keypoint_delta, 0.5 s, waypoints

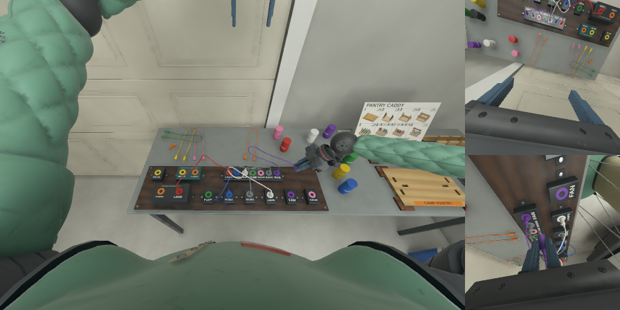R 296 628 377, -56 83 1, -1 0 -100, 13. L 66 183 703, 0 100 0, -100 0 0, 110. Base. Head 0 54. Camera 817, 0 81 58, 100 0 0

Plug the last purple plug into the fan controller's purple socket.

R537562429438439487438439514 L500500500500501500500500500 B500500500 E500500
